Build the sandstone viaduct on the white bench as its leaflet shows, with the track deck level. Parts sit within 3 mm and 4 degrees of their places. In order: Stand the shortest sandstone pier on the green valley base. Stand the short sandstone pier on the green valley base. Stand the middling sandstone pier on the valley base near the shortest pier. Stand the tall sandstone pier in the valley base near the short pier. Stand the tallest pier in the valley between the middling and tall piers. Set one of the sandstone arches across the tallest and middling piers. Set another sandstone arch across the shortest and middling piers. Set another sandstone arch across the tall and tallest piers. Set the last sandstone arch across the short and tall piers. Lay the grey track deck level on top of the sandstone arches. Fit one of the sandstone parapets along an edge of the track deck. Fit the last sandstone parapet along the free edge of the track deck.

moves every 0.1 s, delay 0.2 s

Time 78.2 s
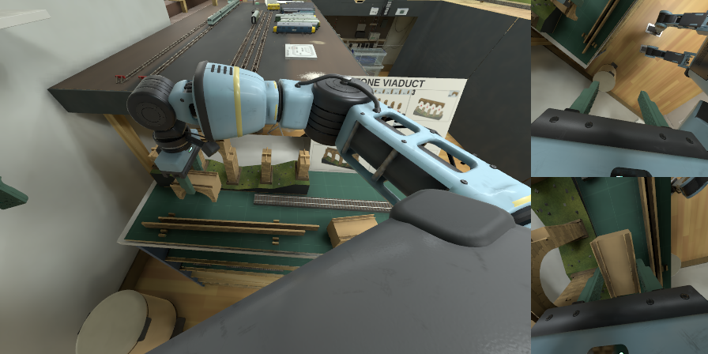C549 R454591323500600501491501400056e531539324 L436539268500600500543500410070e381498216 E474550

R498450502e495473494
R495452507500499500500e490475491 Le500501500
R490452513500499500500e484475486
R486461520e478478483
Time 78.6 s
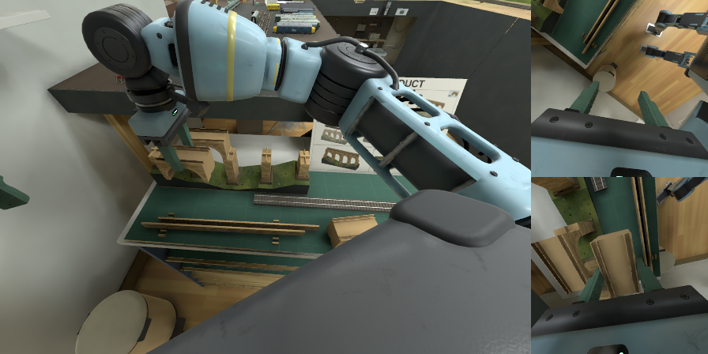C549 R454570323500600501492501400056e530527322 L436540268500600500543500410070e381498216 E474550

R484480524e474486481
R482485527501499500500
R484495524
R486500520
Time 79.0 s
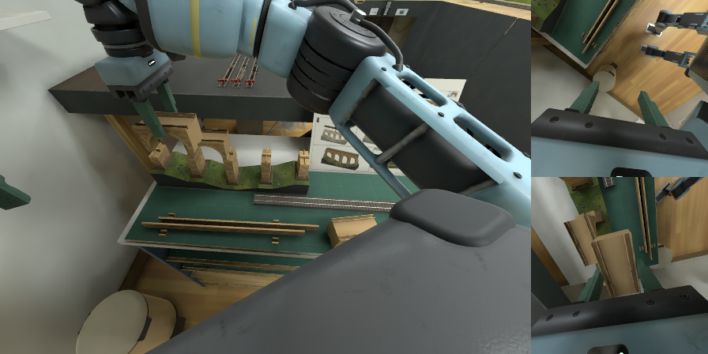C549 R449553330500600500493500400056e520519315 L436540268500600500543500410070e381498216 E474550

R492504513
R497502506
hold
hold
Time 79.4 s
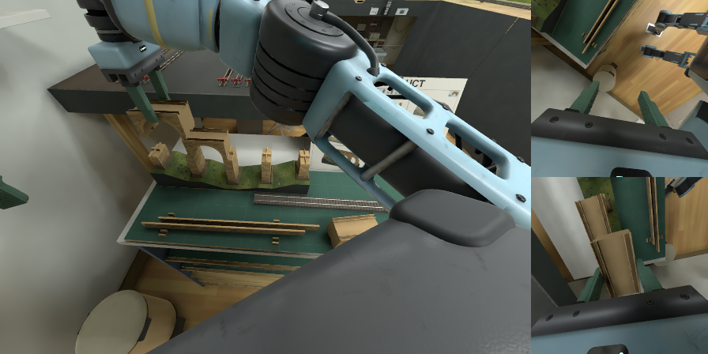C549 R443550339501600501494501400056e509517306 L436539268500600500543500410070e381498216 E474550

hold
B507503501
B519508502
B530512502
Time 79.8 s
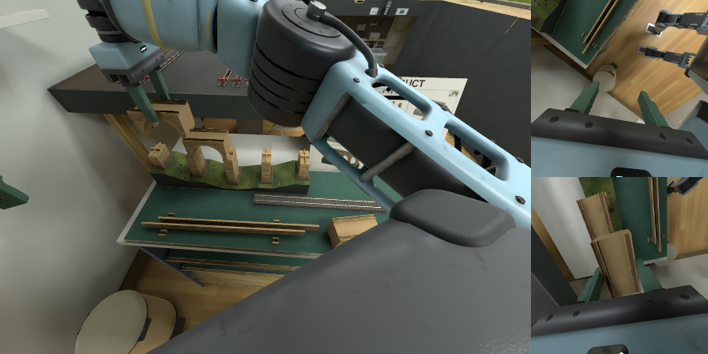C549 R442551340501600501494501400056e508517305 L436539268500600500543500410070e381498216 E474550

B531513502
R498501502 B522509502
hold
hold
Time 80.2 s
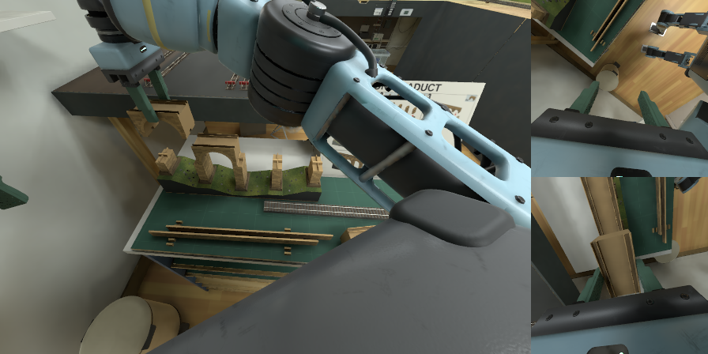C549 R442550340500600501494501400056e507517307 L436539268500600500543500410070e380498217 E474550

hold
hold
hold
hold
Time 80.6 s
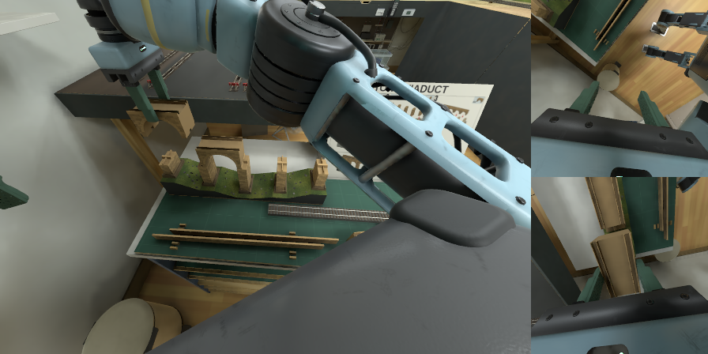C549 R442550340500600502493502400056e507517306 L436539268500600500543500410070e380498217 E474550

hold
hold
hold
hold
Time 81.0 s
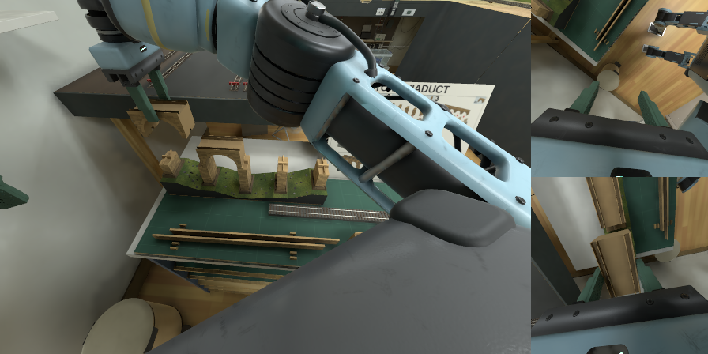C550 R442551340501600501493501400056e508517305 L436539268500600500543500410070e381498216 E474550

R500510500
R500520500
R500531501
R499535501
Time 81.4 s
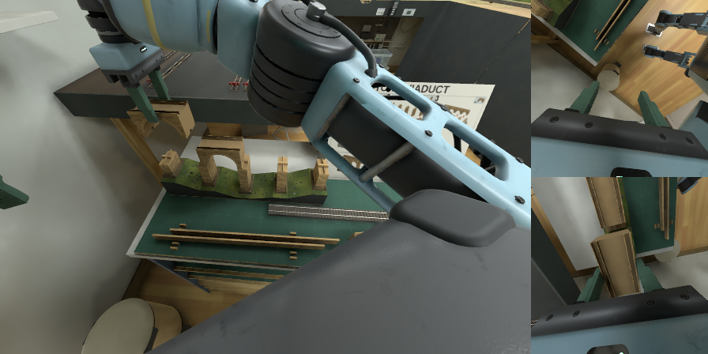C550 R442551340501600501493501400056e509518306 L436539268500600500543500410070e381498216 E474550

R500532500
R500524500
R500513500
hold
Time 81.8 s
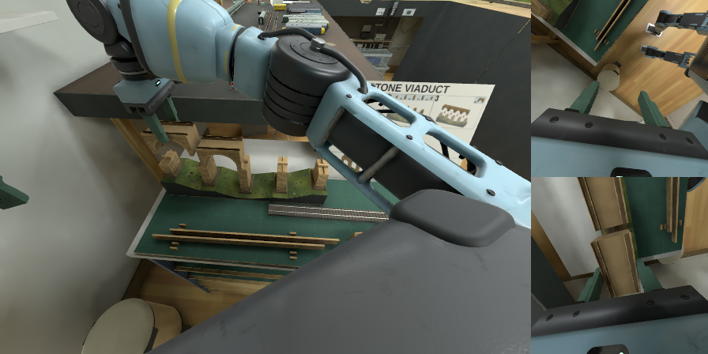C550 R442564340501600501494501400056e513526312 L436539268500600500543500410070e381498216 E474550

hold
hold
R502501499
R504502499
R505503499
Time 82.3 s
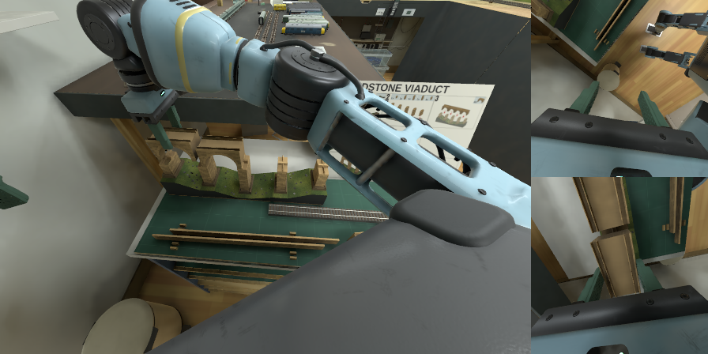C549 R442569340500600501494501400056e513528313 L436539268500600500543500410070e381498216 E474550

R505503499
R503504499
R501505499
R500505500
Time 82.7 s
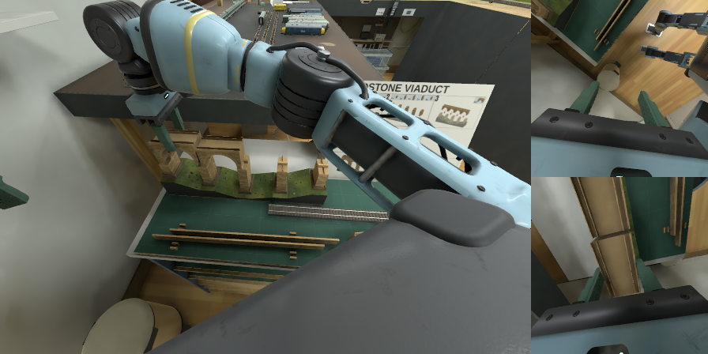C549 R444571340500600501494501400056e516529315 L436539268500600500543500410070e381498216 E474550

R500505500
R500504500
R500503500
hold
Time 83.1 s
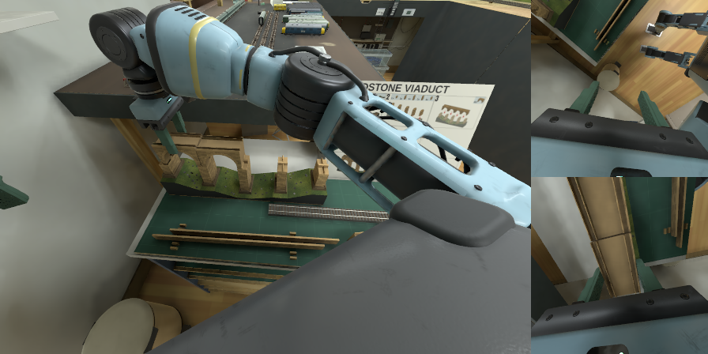C549 R444573340500600501494501400056e517530315 L436539268500600500543500410070e381498216 E474550

R500500500
hold
hold
R500500500500500500514
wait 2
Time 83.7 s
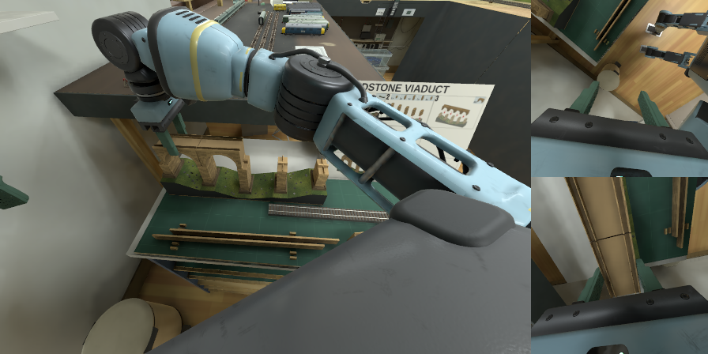C549 R444574340500600501494501400056e517531316 L436539268500600500543500410070e381498216 E474550

hold
R500497500
R500491500
R505484499e505487501
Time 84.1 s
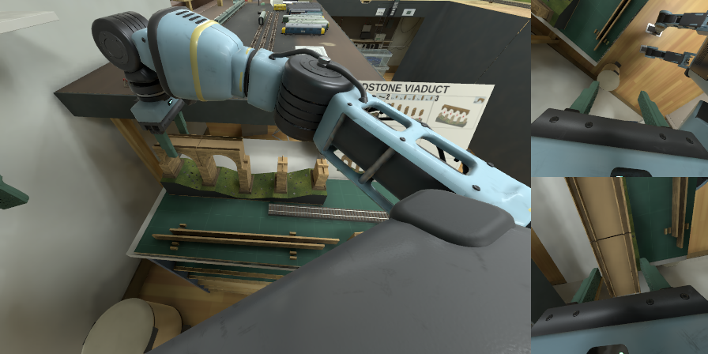C549 R444574340500600501494501400070e517531316 L436539268500600500543500410070e381498216 E474550

R515478497
R529479495500498500500
R541488491499496499500
R547493490499495500503
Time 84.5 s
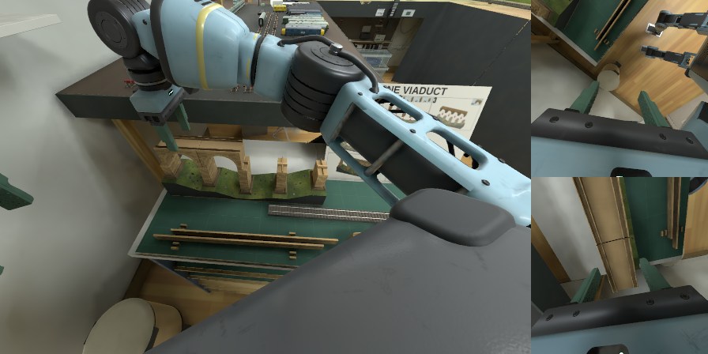C549 R448567339500600502494502400070e520528317 L436541268500600500543500410070e381498216 E474550

R551497489500495500500e554500520
R552498488500494500500e556492514
R553499488499493499500e555493509
R552496489499493500500e553496505
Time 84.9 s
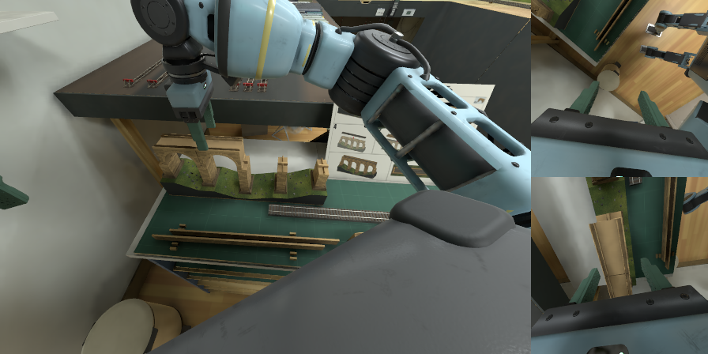C550 R469563334500600502501502400073e541525325 L436539268500600500543500410070e381497216 E474550

R552503488499493499500e551504503
R552500489500493500500e551503499
R552499488499493500500
R552499488499493499500
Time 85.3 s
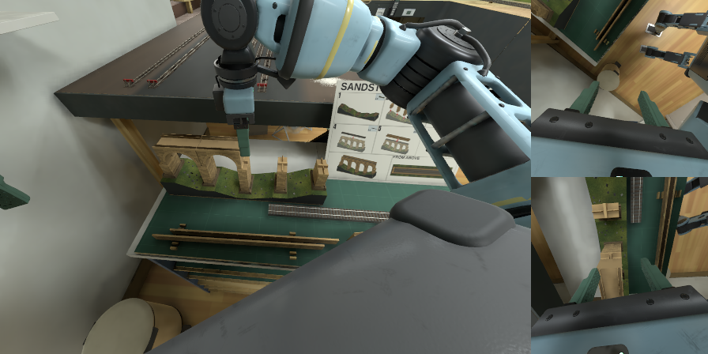C549 R491564330500600501512501401073e564525328 L436540268500600500543500410070e381498216 E474550

R552500489500493499500
R552500489500493500500
R552500489499493500500
R552500489499493499500
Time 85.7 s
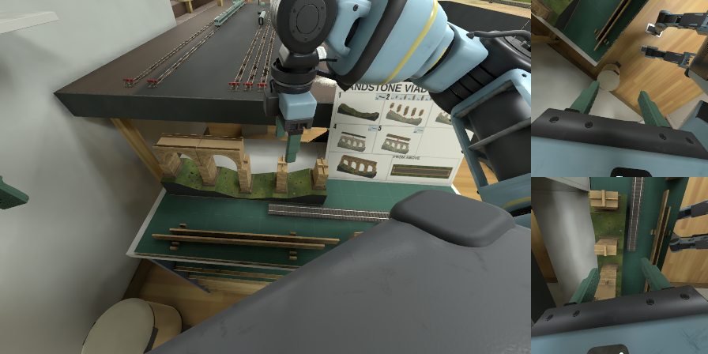C549 R513563325500600502522502402073e586527325 L436539268500600500543500410070e381498216 E474550

R551500489500494499500
R546499489500496500500
R538499492
R526500495
